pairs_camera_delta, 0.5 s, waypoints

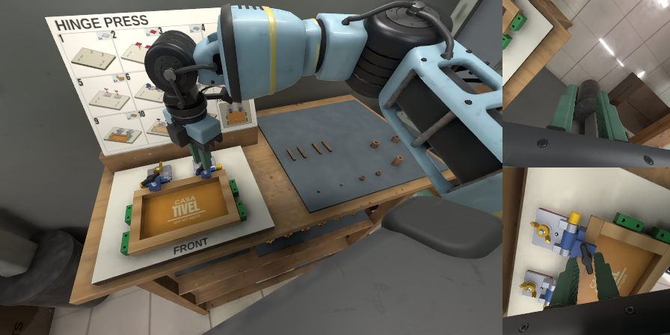R -113 -16 434, 0 67 74, 78 47 -42, 20. L -396 92 149, 0 67 74, -63 57 -52, 25. Base. Head -26 48. Camera 417, 0 -67 -74

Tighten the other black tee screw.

R: position x=+0 y=-2 z=-3 rotation rx=+0.0 ry=-35.6 rz=-39.7 | L: position x=+0 y=+0 z=+0 | base forward=+0 left=+0 turn_left=+0.0 | head pan=+0.1 tilt=+0.0
